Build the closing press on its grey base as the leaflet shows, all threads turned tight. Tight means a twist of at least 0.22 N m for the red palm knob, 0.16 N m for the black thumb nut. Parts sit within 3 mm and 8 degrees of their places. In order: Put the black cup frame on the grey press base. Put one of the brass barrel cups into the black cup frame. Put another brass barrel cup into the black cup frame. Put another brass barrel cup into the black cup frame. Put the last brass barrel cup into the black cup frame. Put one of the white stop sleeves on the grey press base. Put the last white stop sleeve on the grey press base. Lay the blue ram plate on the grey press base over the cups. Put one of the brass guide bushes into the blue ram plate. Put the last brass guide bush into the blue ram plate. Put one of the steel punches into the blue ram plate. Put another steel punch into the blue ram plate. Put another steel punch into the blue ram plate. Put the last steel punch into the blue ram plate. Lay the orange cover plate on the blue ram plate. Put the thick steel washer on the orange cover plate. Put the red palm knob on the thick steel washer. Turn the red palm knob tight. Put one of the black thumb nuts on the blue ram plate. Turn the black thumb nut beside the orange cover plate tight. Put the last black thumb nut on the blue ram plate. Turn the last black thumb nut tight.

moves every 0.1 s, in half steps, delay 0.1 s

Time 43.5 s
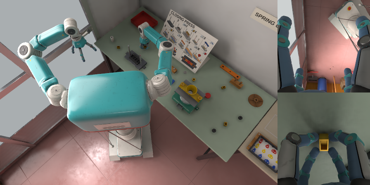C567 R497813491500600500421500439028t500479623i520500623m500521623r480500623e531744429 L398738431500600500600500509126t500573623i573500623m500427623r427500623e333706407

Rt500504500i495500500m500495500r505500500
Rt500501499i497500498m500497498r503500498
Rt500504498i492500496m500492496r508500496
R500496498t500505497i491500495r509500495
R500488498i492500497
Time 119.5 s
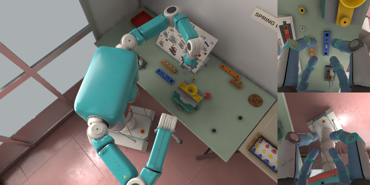C567 R521745298500600500400500503032t500477623i523500623m500523623r477500623e490705234 L564747399500600500506500400037t500525623i525500623m500475624r474500623e540710467

hold
hold
L495492545500498500500 B500500500
L492488589
R494496500 L488486606500498500500
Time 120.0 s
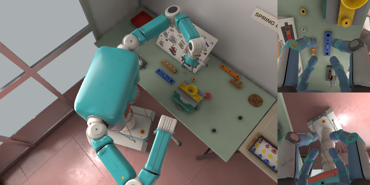C567 R520745297500600500400500504032t500477623i523500623m500523623r476500623e487705234 L564747404500600500505500400037t500525623i525500623m500475624r474500623e541710467

R499500494500502500500 L499488597502498500500
L494484599502498500500
R495494503 L489484608502496499500
R499496504500498500500 L490486610502496499500
R502498501 L493486607502496499500
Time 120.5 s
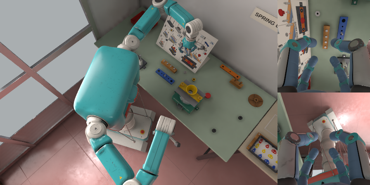C567 R519745296500600500400500507032t500477623i523500623m500523623r476500623e485705233 L564743430501600500506500400037t500525623i525500623m500475624r474500623e524704486

L491486606500496500500
R499496502 L485488607500496500500
L483490606502496499500
L482490602502496499500
L479492601
